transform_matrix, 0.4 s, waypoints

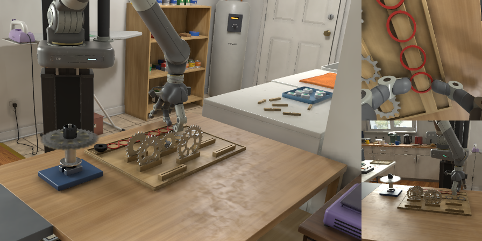R 390 371 20, 0 0 -100, -98 -22 0, 32, tips 0 -29 159, 30 122 160, 0 26 161, -30 122 160. Base. Camera 1738 -1 529, -91 27 -32, 26 96 7
matrix: 0.216 -0.976 -0.001 0.390 -0.976 -0.216 0.000 0.371 0.000 0.001 -1.000 0.020; gripper: 0.032; thumb: 0.000 -0.029 0.159; index: 0.030 0.122 0.160; middle: 0.000 0.026 0.161; ring: -0.030 0.122 0.160
base: 0.000 0.000 0.000

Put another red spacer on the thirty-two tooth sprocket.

matrix: 0.216 -0.976 -0.002 0.390 -0.976 -0.216 -0.001 0.371 0.000 0.002 -1.000 0.019; gripper: 0.017; thumb: 0.000 -0.027 0.157; index: 0.030 0.116 0.164; middle: 0.000 0.023 0.159; ring: -0.030 0.116 0.164
